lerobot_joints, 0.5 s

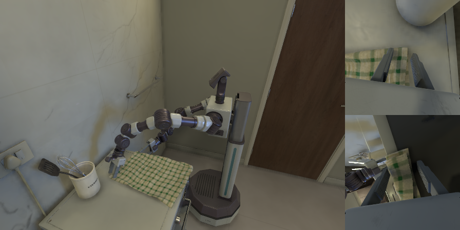R joints 69 -12 -103 66 7 -16 -14, 552 375 836, 41 88 -23, -9 -21 -97, 70. L joints -62 144 10 57 -44 21 2, 611 630 875, 19 43 -88, 91 -41 0, 44. Torso joints 600. Camera 15 1168 1683, 30 -83 -48, -94 -33 -1
{"right_j1.pos": 68.5, "right_j2.pos": -11.7, "right_j3.pos": -102.7, "right_j4.pos": 66.3, "right_j5.pos": 6.9, "right_j6.pos": -16.0, "right_j7.pos": -13.5, "right_grip.pos": 67, "left_j1.pos": -61.5, "left_j2.pos": 143.7, "left_j3.pos": 10.2, "left_j4.pos": 57.4, "left_j5.pos": -43.6, "left_j6.pos": 21.4, "left_j7.pos": 2.1, "left_grip.pos": 42, "t1.pos": 600.1}

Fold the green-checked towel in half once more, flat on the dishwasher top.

{"right_j1.pos": 68.5, "right_j2.pos": -11.8, "right_j3.pos": -102.7, "right_j4.pos": 65.9, "right_j5.pos": 6.9, "right_j6.pos": -15.8, "right_j7.pos": -13.5, "right_grip.pos": 67, "left_j1.pos": -63.6, "left_j2.pos": 143.6, "left_j3.pos": 10.6, "left_j4.pos": 56.3, "left_j5.pos": -42.5, "left_j6.pos": 21.2, "left_j7.pos": 2.5, "left_grip.pos": 42, "t1.pos": 600.0}
